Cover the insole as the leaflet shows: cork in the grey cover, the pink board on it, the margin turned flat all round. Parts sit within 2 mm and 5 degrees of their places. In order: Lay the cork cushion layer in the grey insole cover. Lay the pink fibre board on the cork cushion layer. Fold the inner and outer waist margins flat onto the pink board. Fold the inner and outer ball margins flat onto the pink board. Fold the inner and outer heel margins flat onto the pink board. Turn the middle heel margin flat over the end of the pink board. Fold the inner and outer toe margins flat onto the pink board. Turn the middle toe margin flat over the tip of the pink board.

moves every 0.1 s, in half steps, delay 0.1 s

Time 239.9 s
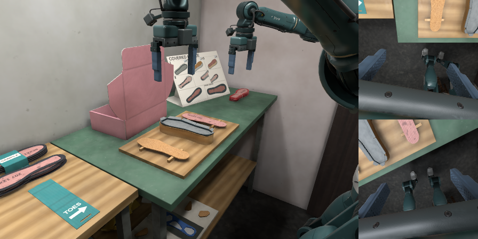C524 R555552487499600500573501568110e627514503 L492542413500600500573500568110e518478342

hold
B501502501
B504505504
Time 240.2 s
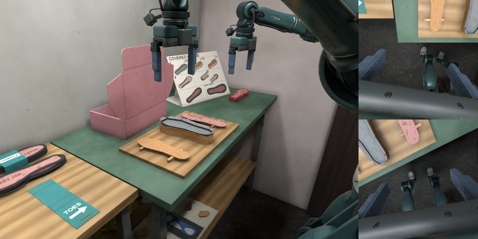C524 R555552487499600500573501568110e627514503 L492542412500600500573500568110e517478341

B508511507
B511517510
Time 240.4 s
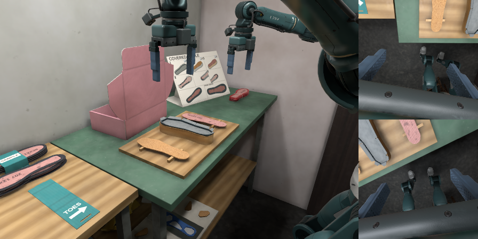C524 R552552486499600500573501569110e623514502 L490542411500600500572500569110e515478340

B515522514
B518526517
